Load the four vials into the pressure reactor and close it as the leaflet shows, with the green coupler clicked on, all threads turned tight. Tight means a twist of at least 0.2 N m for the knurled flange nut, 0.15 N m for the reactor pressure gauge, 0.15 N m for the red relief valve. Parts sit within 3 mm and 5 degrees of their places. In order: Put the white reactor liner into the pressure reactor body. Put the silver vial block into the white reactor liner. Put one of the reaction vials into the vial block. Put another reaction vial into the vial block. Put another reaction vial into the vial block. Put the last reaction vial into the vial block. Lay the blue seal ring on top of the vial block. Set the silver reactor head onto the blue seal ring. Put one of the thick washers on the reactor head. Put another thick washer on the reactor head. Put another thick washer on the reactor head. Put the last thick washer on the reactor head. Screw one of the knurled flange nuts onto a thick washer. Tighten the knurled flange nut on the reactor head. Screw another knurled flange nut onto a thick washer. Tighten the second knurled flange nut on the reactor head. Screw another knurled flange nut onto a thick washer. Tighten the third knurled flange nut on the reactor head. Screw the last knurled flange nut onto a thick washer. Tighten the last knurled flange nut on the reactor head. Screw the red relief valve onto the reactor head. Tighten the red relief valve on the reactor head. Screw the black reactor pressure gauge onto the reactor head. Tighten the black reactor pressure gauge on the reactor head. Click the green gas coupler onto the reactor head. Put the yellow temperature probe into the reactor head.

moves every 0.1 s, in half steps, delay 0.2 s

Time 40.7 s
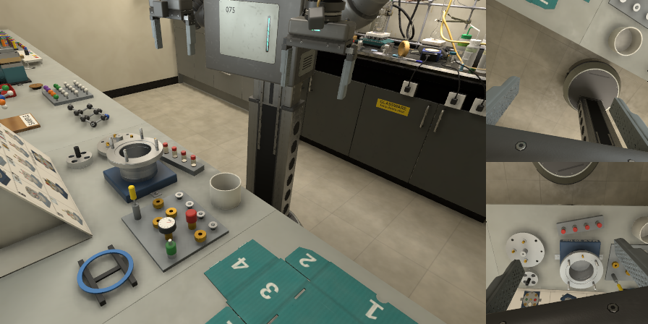C532 R455548469500600500583500445110e430448524 L537551402500600500417500555110e595467423

hold
B499500505
B495500518
B491500537
L506498503 B487499554
R509498503 L510498504 B485499565
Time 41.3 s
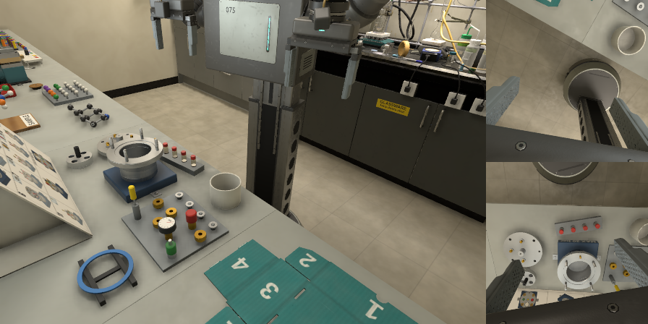C532 R457548467500600500585500447110e431448523 L541551403500600500415500553110e597467425

R507498501 B483499568
B484499566
R497500500 B486499558
B489499544
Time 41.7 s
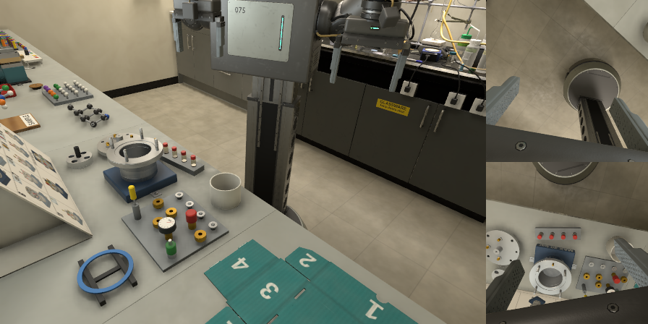C532 R475548462500600500593500463110e438448512 L569551414500600500407500537110e618467444

R496500499 L496500499 B493500525
hold
L494500497
R494502497
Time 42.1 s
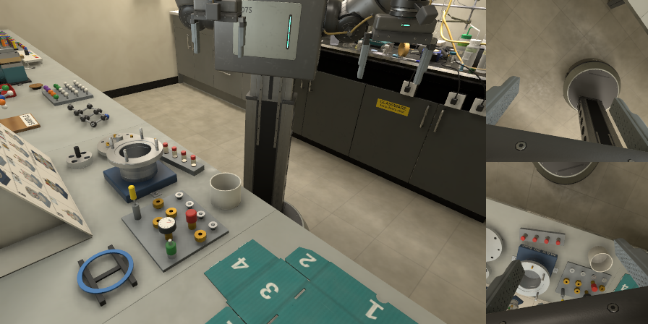C532 R486547461500600500596500474110e444448505 L585550424500600500403500526110e633467462

L497500497
hold
hold
hold
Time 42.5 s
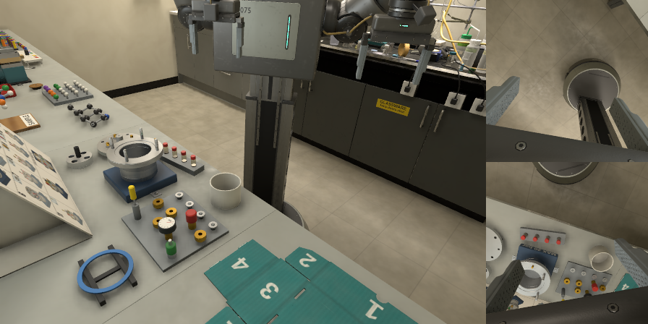C532 R485548461500600500596500473110e444448505 L583550423500600500404500526110e632467461

hold
hold
R500512489500504500460e494514478
R503528476500510500460e491528454
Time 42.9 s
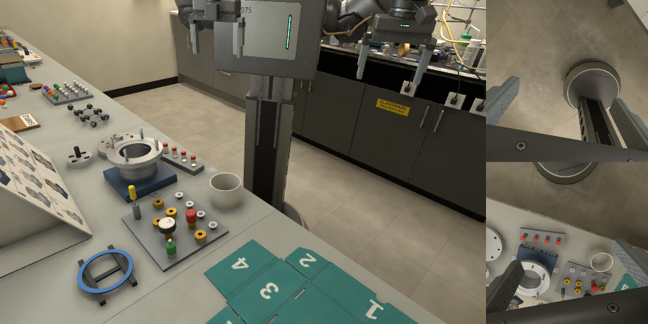C532 R485548461500600500596500474110e444448505 L584551423500600500403500526110e632467461

R507554452500520500460
R508574433500528500460
R510588422500534500460
R510590419500534500470
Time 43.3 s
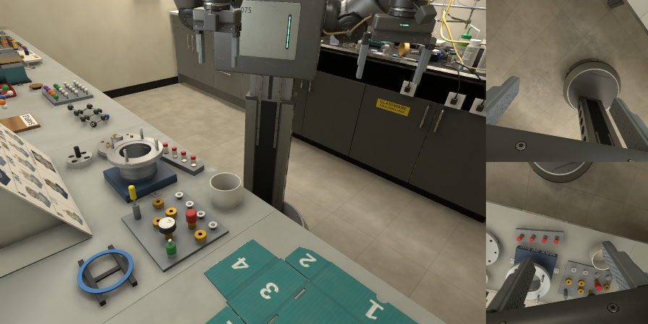C532 R486557453500600500593500462070e445455493 L583550423500600500403500526110e632467462

R510590419500534500500
R510590419499534499500
R510590422497536500500
R510592419497536500500e519598427
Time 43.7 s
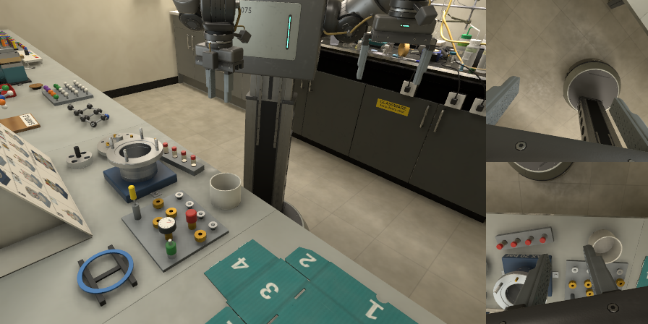C532 R488575436500600501581501441040e450470476 L584550423500600500403500526110e632467461

R510590419500534500500e513608430
R510592419500534500500e518614437
R509592423497532500500e522612447
R507588430497530500500e527610457
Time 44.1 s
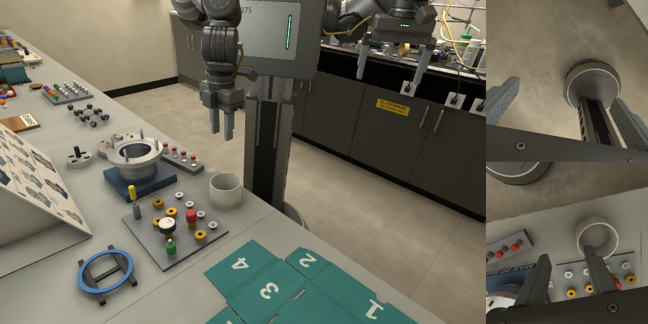C532 R490593420500600501565501424040e454491462 L584550423500600500403500526110e632467461

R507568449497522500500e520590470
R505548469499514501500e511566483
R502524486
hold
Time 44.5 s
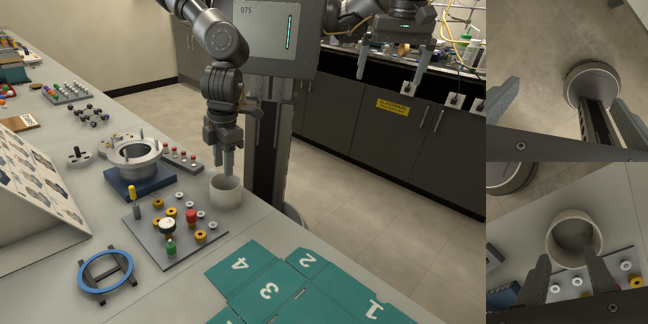C532 R491607410500600501552500415040e458506456 L584551423500600500403500526110e632467461

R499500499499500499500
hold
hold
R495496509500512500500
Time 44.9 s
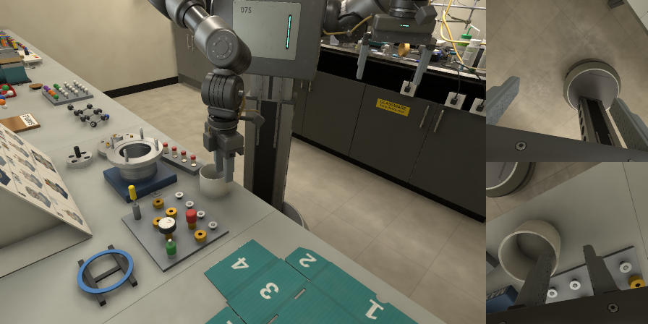C532 R492609409500600500551500414040e458511455 L584550423500600500403500526110e632467461

R488494519500528500500
R479492535500552500500
R473492543500564500500
R477500539500556500500
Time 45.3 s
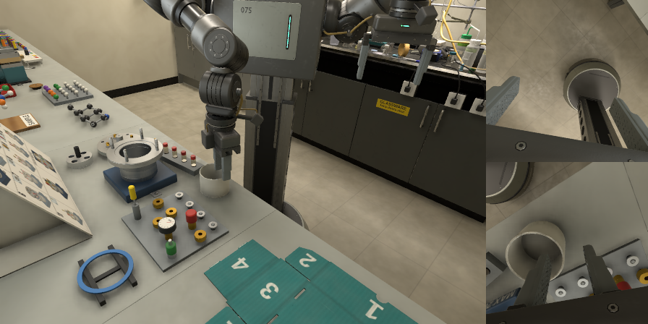C532 R490608411500600500540500408040e456510455 L584551423500600500403500526110e632467461

R484508526500538500500
hold
hold
R501500501501500501500
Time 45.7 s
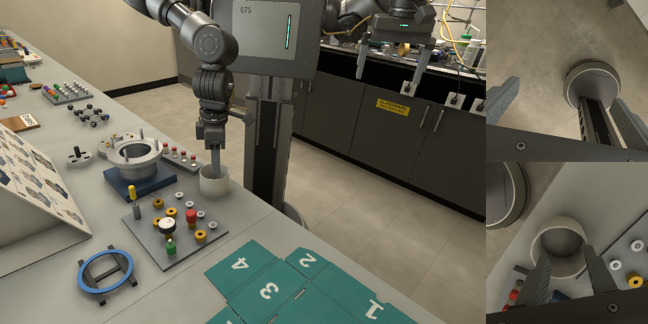C532 R486609418500600499506499400040e446511456 L583550423500600500403500526110e632467461

hold
hold
R496500504500522500500
R495500509500544500500
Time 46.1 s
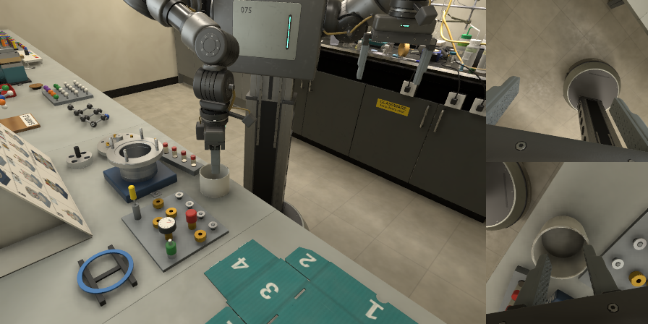C532 R486609418500600500505500400040e446511456 L584550423500600500403500526110e632467461

R493500510500556500500
R493500510500554500500
R495500506500536500500
hold
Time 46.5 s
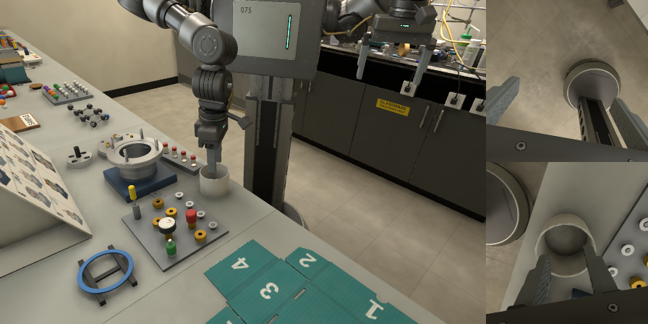C532 R485609420500600500473500404040e443513456 L584550423500600500403500526110e632467461

R500500500500502500500
hold
hold
R499514501
R499530501
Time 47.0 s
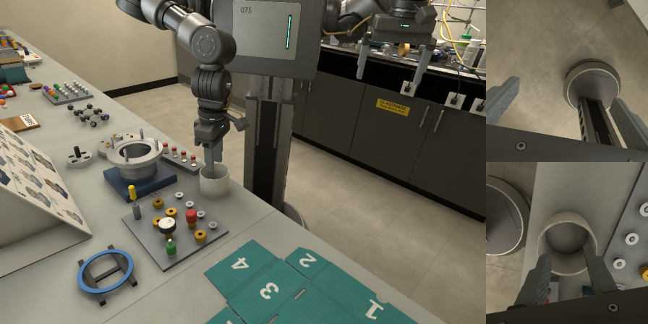C532 R485609420500600500466500406040e442514456 L584551423500600500403500526110e632467461

R500540500
R501536499500500500517
R500524500
hold
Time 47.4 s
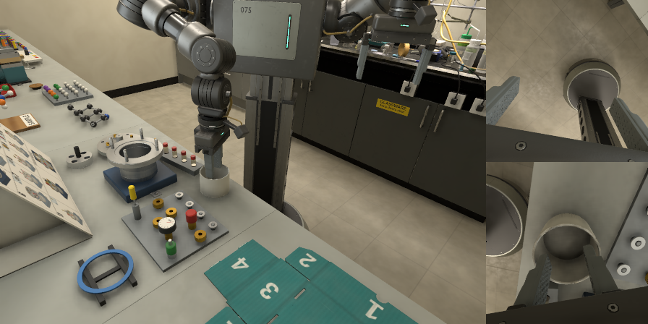C532 R485615420500600500466500406040e443519456 L583550423500600500403500526110e632467461

hold
hold
hold
hold
hold
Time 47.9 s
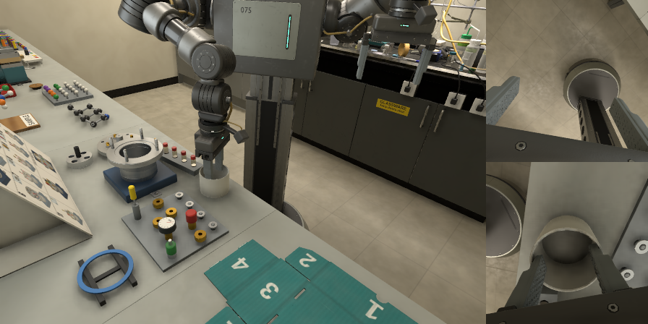C532 R484617420500600500466500406053e443519455 L584551423500600500403500526110e632467461

R500482500
R500462500
R494428500
R486404503499502499500
R469390507499504499500
R451392512500506500500
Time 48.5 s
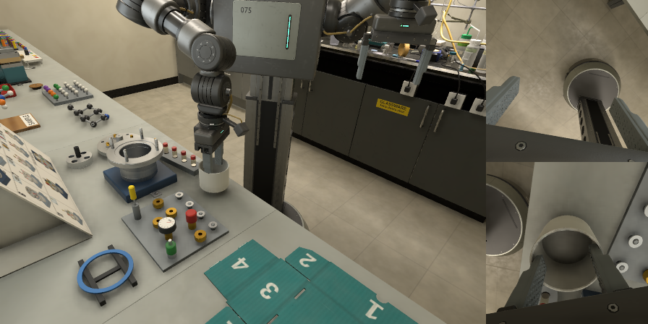C532 R484607420500600500466500406053e440511457 L584551423500600500403500526110e632467461

R433400514501508501500
R423410515500508500500e442432544
R414420519500510500500e442428553
R407426520500510500500e443432559
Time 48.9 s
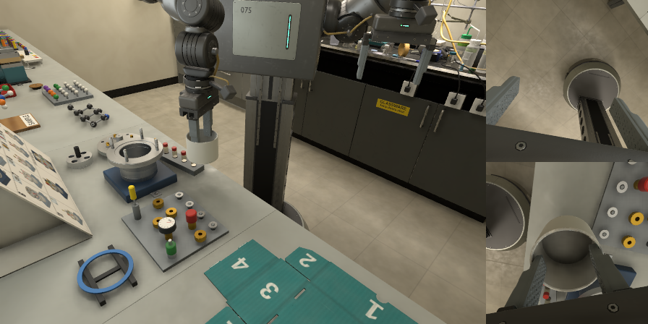C532 R474586423500600500462500407053e430497465 L584550423500600500403500526110e632467461

R403432522501510499500e441448557
R399438521501512499500
R395452522501512501500
R395472522501512501500
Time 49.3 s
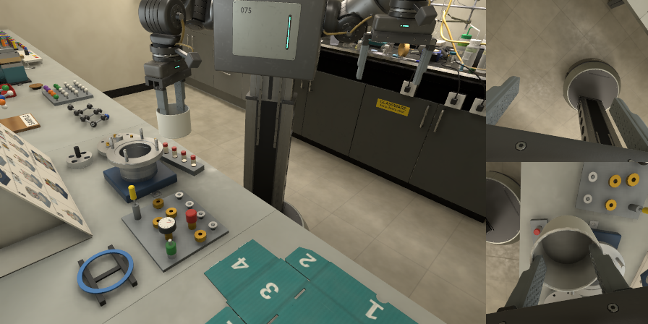C532 R455572427501600500456500410053e417486477 L584550423500600500403500526110e632467461

R403512522501510501500
R419550517500510500500
R445586512
R470594505
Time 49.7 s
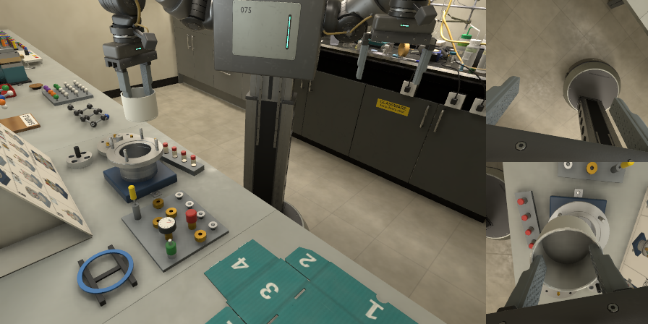C532 R435570431500600500449500414053e405487485 L584550423500600500403500526110e632467461

R490582502499502501500
R499556501
R501526501
R500506500500500500500
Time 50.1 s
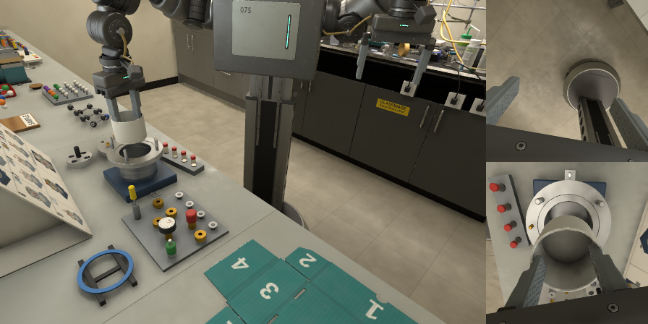C532 R429585432500600500447500415053e401496483 L583550423500600500403500526110e632467461

R500498500
R500498500
hold
hold
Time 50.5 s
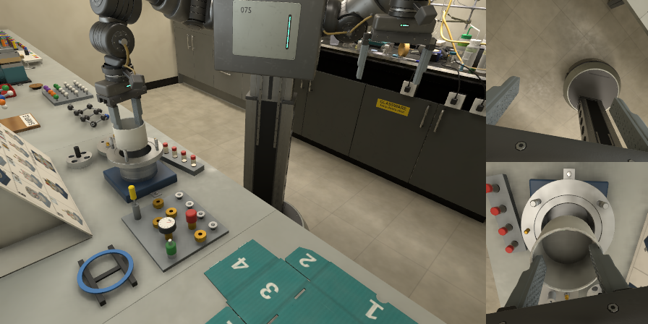C532 R429589432500600500446500416053e400498482 L583550423500600500403500526110e632467461

hold
hold
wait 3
R504498496500510500500
R508498491500520500500
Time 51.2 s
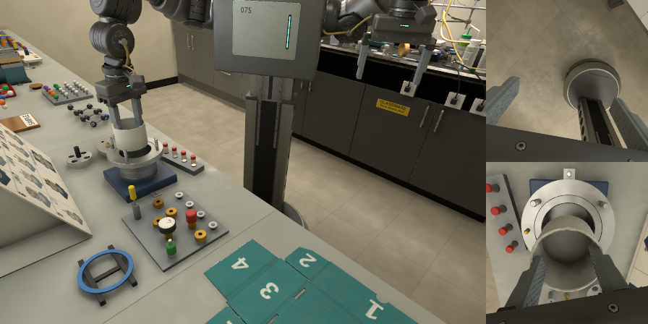C532 R429589432500600500446500416053e400498482 L583550423500600500403500526110e632467461

R512498487500524500500
R509498487500522500500
R505498491500516500500
hold
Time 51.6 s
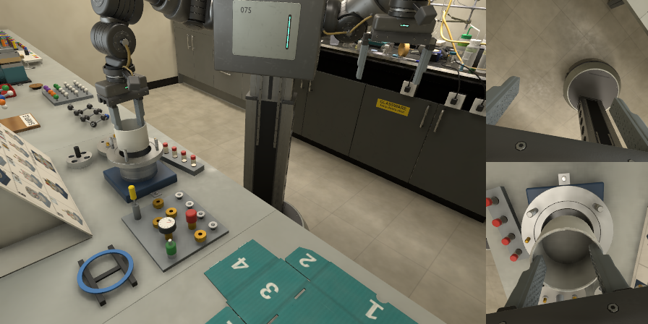C532 R431589430500600500436500423053e402499481 L583550423500600500403500526110e632467461

hold
hold
R500506500
R501514499
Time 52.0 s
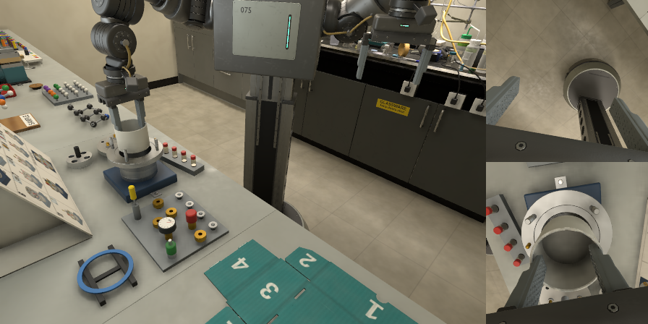C532 R431589429500600500432500426053e402499480 L583550423500600500403500526110e632467461

R503518500
R501516501
R499512501
R499510501
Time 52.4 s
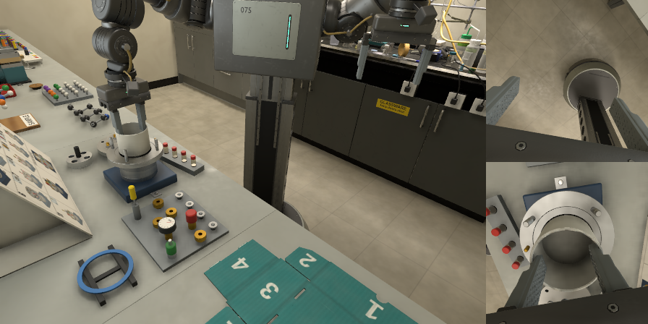C532 R431591429500600500432500426053e402500480 L584551423500600500403500526110e632467461

R500504500
hold
hold
hold
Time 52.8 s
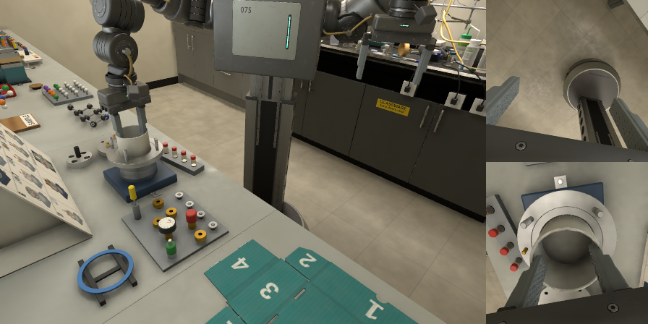C532 R431593429500600500432500426053e402502479 L583550423500600500403500526110e632467461

R500516500
R500534500
R499554501
R500560500
R501550501
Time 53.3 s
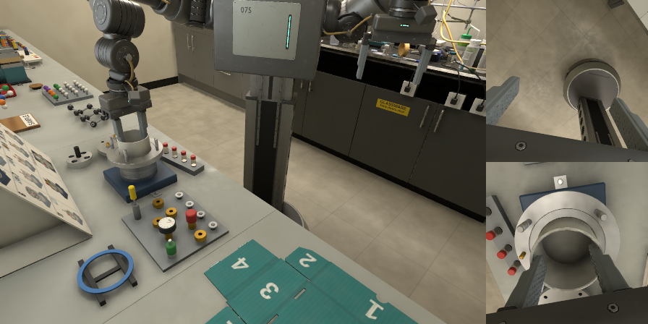C532 R431597429500600500433500426053e402504478 L584550423500600500403500526110e632467461

R501532501
R500512500
hold
hold
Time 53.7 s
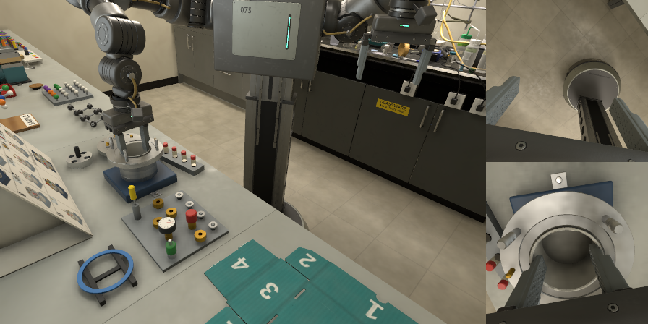C532 R431606429500600500433500426053e402510476 L583551423500600500403500526110e632467461

hold
R500500500500500500490
R500500500500500500490
R500500500500500500490
R500500500500500500490
hold
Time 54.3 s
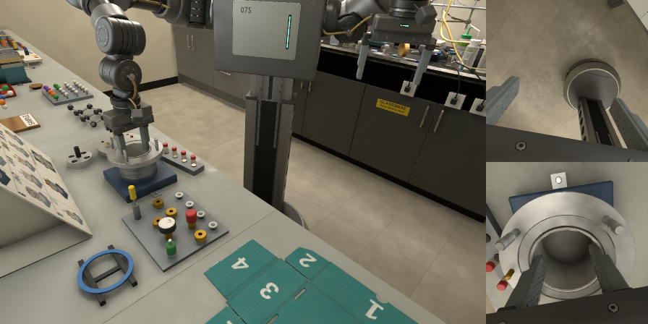C532 R431607429500600500432500426044e402511476 L584550423500600500403500526110e632467461

hold
hold
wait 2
R499486501
R499468501
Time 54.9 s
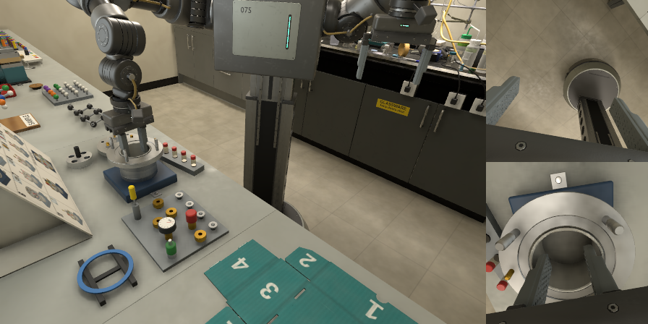C532 R431607429500600500432500426040e402511476 L584550423500600500403500526110e632467461

R496438502
R490416505500502500500
R472412512500506500500
R450424522500510500488
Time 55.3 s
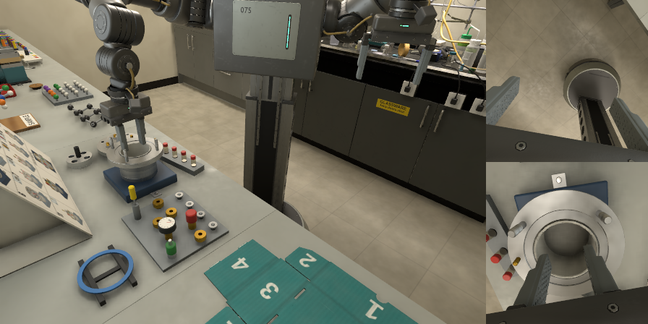C532 R431598429500600500432500426040e402507478 L583551423500600500403500526110e632467461

R425456531500514500500
R408488537500518500500
R402518540501520499500e450508554
R405532537500520500500e454516550
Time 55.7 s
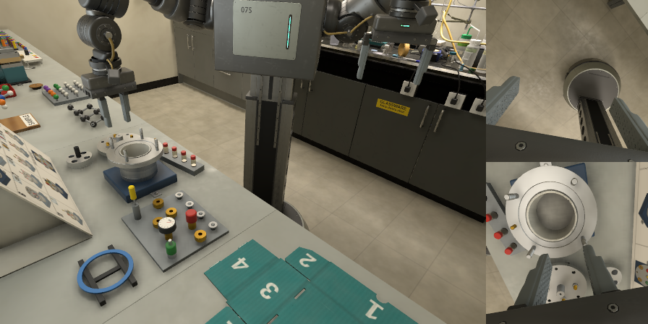C532 R420586434500600500427500432032e396499486 L584551423500600500403500526110e632467461

R406542536501518501500
R411548537501518501500
R411552537500518500500
R412554536500518500500
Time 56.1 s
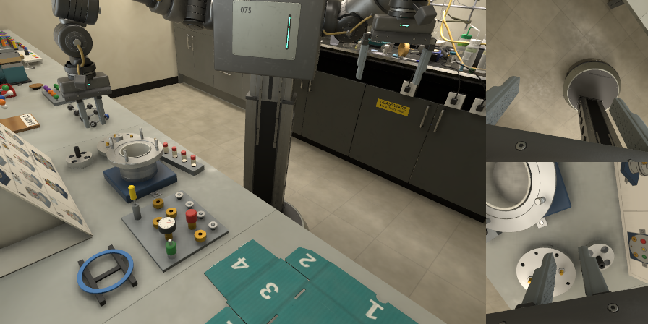C532 R398594443500600500418500443028e384504499 L584550423500600500403500526110e632467461

R420558532500516500500
R432558529499514501500
R454550520499510501500e481544518
R476536511e488534510
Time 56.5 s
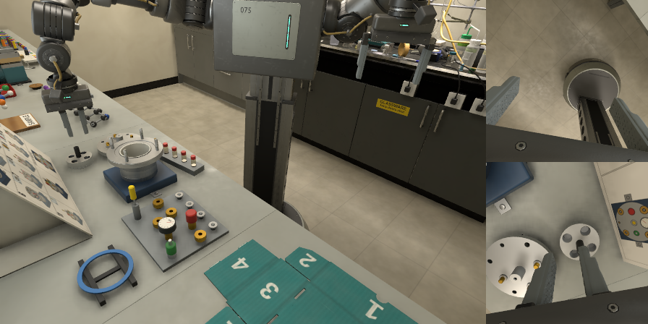C532 R384604449501600500412501452028e379510504 L583550423500600500403500526110e632467461

R492520503
hold
hold
hold
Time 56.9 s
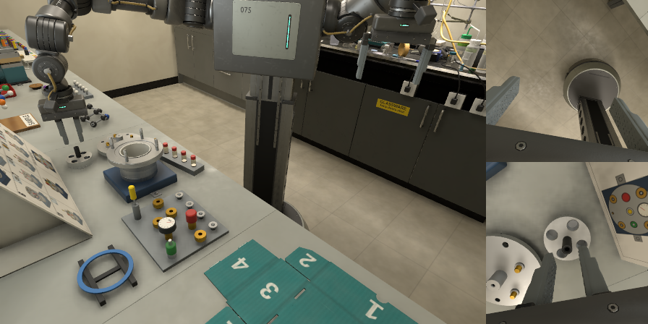C532 R379610451500600500411500455028e376517507 L583550423500600500403500526110e632467461

R500508500
R500518497
R500532497
R500538497
R500536500
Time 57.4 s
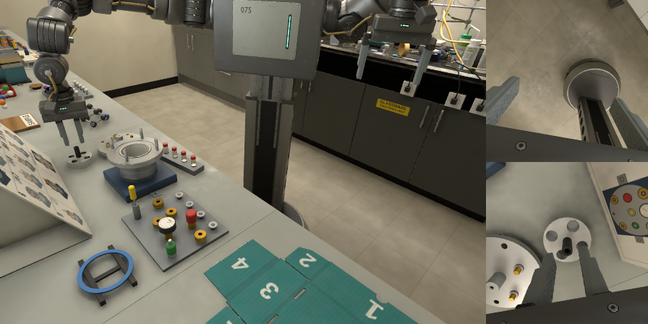C532 R379612450500600500411500455028e376518506 L583550423500600500403500526110e632467461

R501526501
R500514500
hold
hold
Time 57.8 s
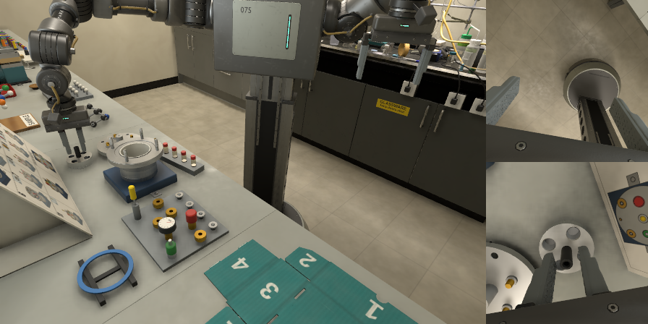C532 R379619450500600500411500455028e377522505 L583550423500600500403500526110e632467461

R501498501501500501472
hold
hold
hold
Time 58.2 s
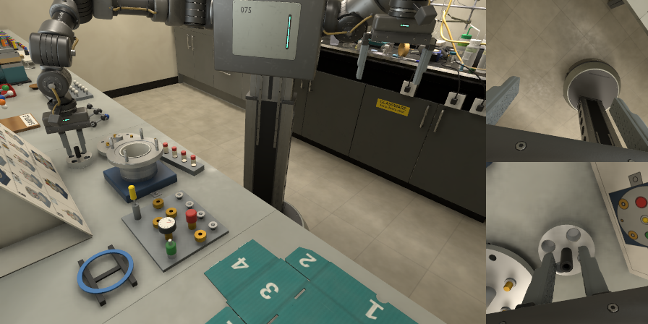C532 R379619450500600500411500455028e377521504 L583550423500600500403500526110e632467461

hold
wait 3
R500486500
R500466500
R506432497
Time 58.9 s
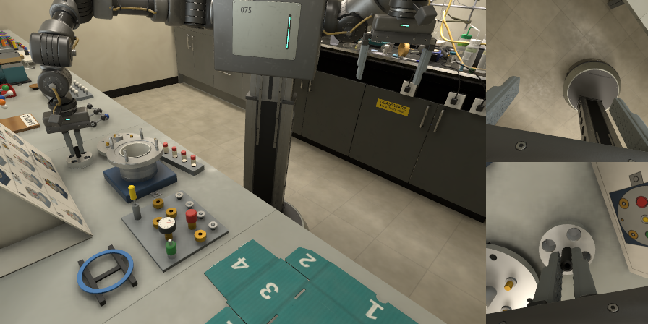C532 R379619450500600500411500455013e377521505 L583550423500600500403500526110e632467461

R513406495
R527392489
R542396484500498500500
R557406477e525442482
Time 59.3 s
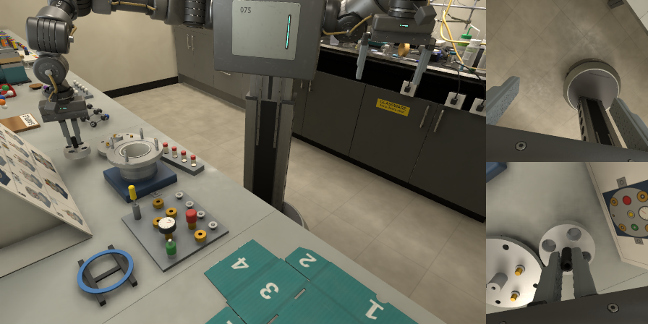C532 R380605450500600500411500455013e377513507 L583550423500600500403500526110e632467461

R570414472500498500500e536432473
R580422468500496500500e543434466
R587428466e548436463
R591438464500496500500e554440460
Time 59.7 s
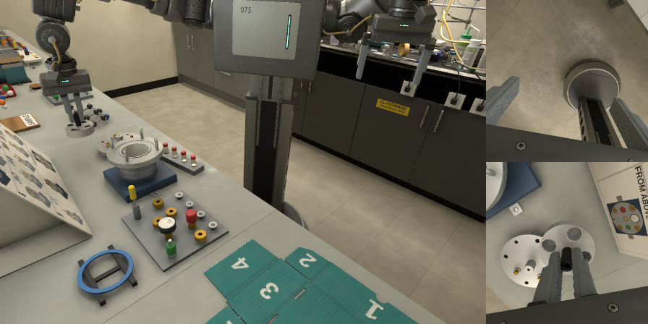C532 R390589446500600500411500454013e381504504 L583550423500600500403500526110e632467461

R593442461e558448458
R596454461501496499500e558464453
R599470461501496499500e556478451
R592502463500496500500e549498447
